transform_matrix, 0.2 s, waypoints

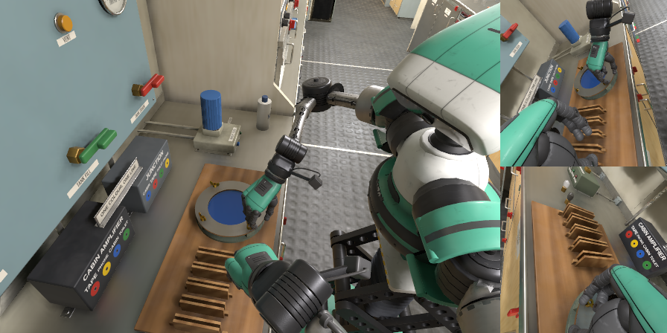R 383 -5 62, 0 0 -100, 65 76 -1, 18, tips 15 21 124, 16 66 124, 6 43 74, -10 40 66, -21 39 59. L 363 254 220, 0 0 -100, -46 89 0, 25, tips 15 -27 124, 23 -67 126, 6 -68 125, -10 -40 66, -22 -39 59. Base. Camera 366 493 722, 8 -73 -68, -99 -14 4
right matrix: -0.759 0.652 -0.003 0.383 0.652 0.759 -0.004 -0.005 0.000 -0.005 -1.000 0.062; gripper: 0.018; thumb: 0.015 0.021 0.124; index: 0.016 0.066 0.124; middle: 0.006 0.043 0.074; ring: -0.010 0.040 0.066; little: -0.021 0.039 0.059
left matrix: -0.886 -0.464 -0.002 0.363 -0.464 0.886 0.000 0.254 0.002 0.001 -1.000 0.220; gripper: 0.025; thumb: 0.015 -0.027 0.124; index: 0.023 -0.067 0.126; middle: 0.006 -0.068 0.125; ring: -0.010 -0.040 0.066; little: -0.022 -0.039 0.059
base: 0.000 0.000 0.000

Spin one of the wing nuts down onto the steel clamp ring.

right matrix: -0.761 0.648 -0.005 0.397 0.648 0.761 -0.003 0.001 0.002 -0.006 -1.000 0.062; gripper: 0.019; index: 0.015 0.070 0.125; middle: 0.006 0.044 0.074
left matrix: -0.886 -0.464 -0.003 0.364 -0.464 0.886 0.000 0.254 0.002 0.001 -1.000 0.220; index: 0.024 -0.067 0.125; ring: -0.010 -0.041 0.065; little: -0.021 -0.039 0.059
